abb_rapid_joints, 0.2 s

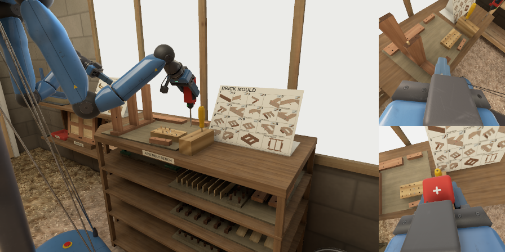R joints 25 10 116 25 -87 -29, 579 -341 281, 69 14 -71, 20 -98 0, 46. L joints 18 -7 136 45 -97 -44, 453 171 303, 55 -56 -62, -71 -71 2, 0. Torso joints 772. Base. Camera -122 -1107 455, 63 71 -30, 74 -67 -3
T_ROB_R: MoveAbsJ [24.5,9.8,115.7,24.6,-86.9,-28.6], vmax, fine, tool0;
T_ROB_R: g_MoveTo 46.1;
T_ROB_L: MoveAbsJ [17.9,-7.1,135.8,45.1,-96.6,-43.6], vmax, fine, tool0;
T_ROB_L: g_MoveTo 0.0;
Set_torso [771.9];
Set_base [0.0,0.0,0.0];

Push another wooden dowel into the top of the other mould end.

T_ROB_R: MoveAbsJ [24.5,9.7,116.0,24.6,-87.0,-28.6], vmax, fine, tool0;
T_ROB_R: g_MoveTo 36.5;
T_ROB_L: MoveAbsJ [18.0,-7.6,135.7,45.1,-96.2,-44.1], vmax, fine, tool0;
